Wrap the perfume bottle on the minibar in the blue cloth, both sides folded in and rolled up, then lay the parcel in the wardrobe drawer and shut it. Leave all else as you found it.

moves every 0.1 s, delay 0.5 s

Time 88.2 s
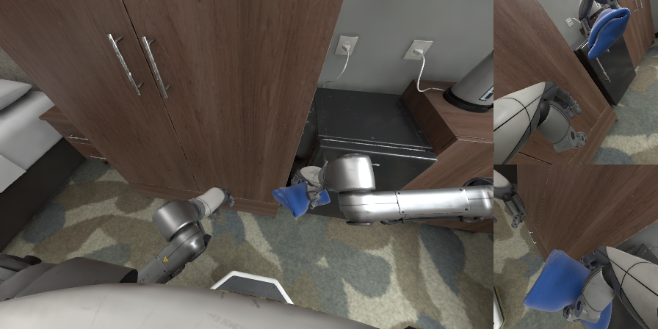C552 R542636325506598484468517593052t512511633i525579635m507578636r489580632e633569286 L476654322510599514444517419036t514475634i525423635m506423636r489423631e400638235 E510552

R500519499t501522498e500520501 L500520499e500521501
R499519500t501522498e500520501 L500519499e500521501
R499519500t501522498e500520501 L500519499e500521501
R500520499t501522498e500521500 L500521499e500521501
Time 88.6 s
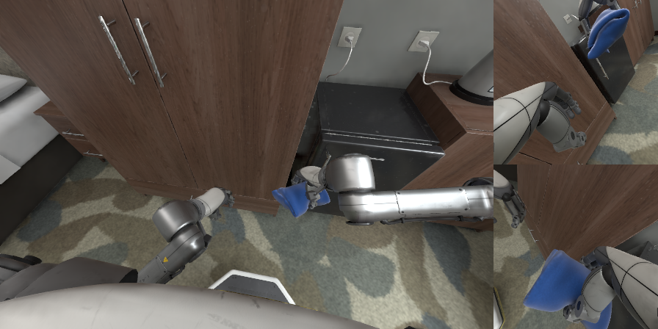C552 R542636325506598484468517593052t512511633i525579635m507578636r489580632e633568286 L476654322510599514444517419036t514475634i525423635m506423636r489423631e400637235 E510552

R500519499t501522498e500521500 L500521500e500521501
R500519499t501522498e500520500 L499520500e500521501
R499520499t501522498e500521501 L499520499e500521500
R499520499t501522498e500521501 L500520499e500522501
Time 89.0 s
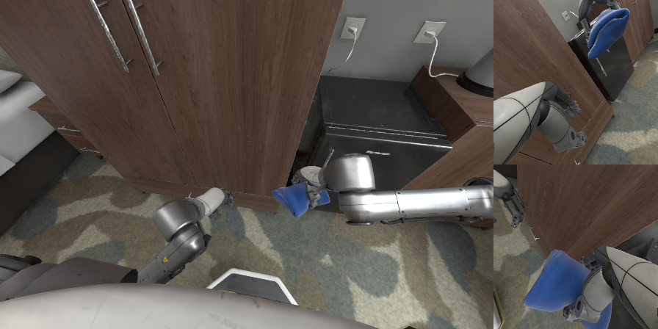C552 R542636325505598484468517593052t512511633i525579635m507578636r489580632e633568286 L476654322510599514444517419036t514475634i525423635m506423636r489423631e400637235 E510552

R500520500t501522498e500521500 L500521499e500521501
R500519500t501522498e500520500 L500520500e500521501
R500519499t501522498e500520500 L500520500e500521501
R500518499t501522498e500519501 L500519499e500521501
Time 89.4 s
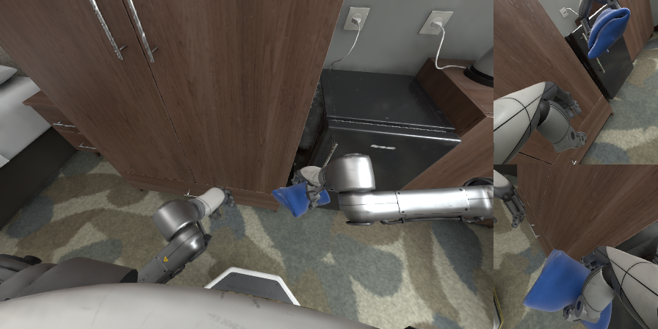C552 R542636325506598484468517593052t512511633i525579635m507578636r489580632e633568286 L476654322510599514444517419036t514475634i525423635m506423636r489423631e400637235 E510552

R500519500t501522498e500520501 L499519499e500521501
R499519500t501522498e500521501 L499520499e500521501
R499520499t501522498e500522500 L500521500e500521501
R500519499t501522498e500520500 L500520500e501521501
